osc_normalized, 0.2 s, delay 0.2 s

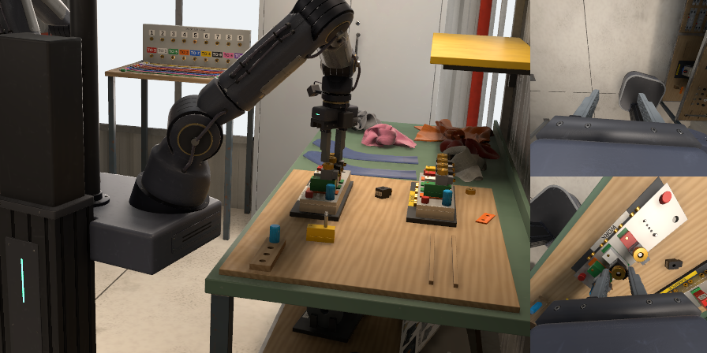R 427 -360 130, 0 1 -100, 91 -41 0, 33. L 336 359 168, 0 1 -100, 18 -98 -1, 70. Base. Camera -1213 -973 562, 87 42 -27, 44 -90 4

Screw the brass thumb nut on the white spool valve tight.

[0.000, 0.004, 0.000, 0.001, 0.001, 0.690, 0.41, 0.000, 0.000, 0.000, 0.000, 0.000, 0.000, -0.27, 0.000, 0.000, 0.000]
